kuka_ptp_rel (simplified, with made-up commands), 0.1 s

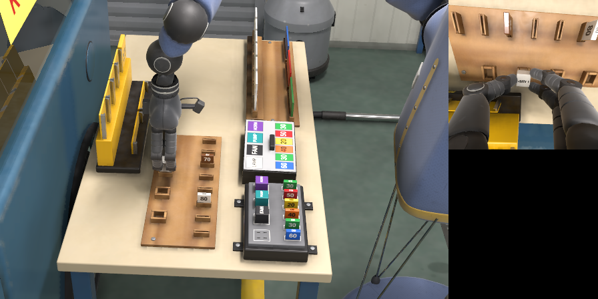R joints 121 1 -117 96 -60 28 88, 708 174 54, 1 0 -100, -13 99 0, 21, tips 0 -22 175, 15 22 177, -15 22 177. Torso joints 506. Camera 387 1488 1067, 11 -80 -59, -99 -16 3

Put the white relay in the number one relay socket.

PTP_REL {A1 0.28, A2 0.07, A3 0.22, A4 -0.01, A5 -0.22, A6 0.30, A7 -0.06}
GRIP(6.3)
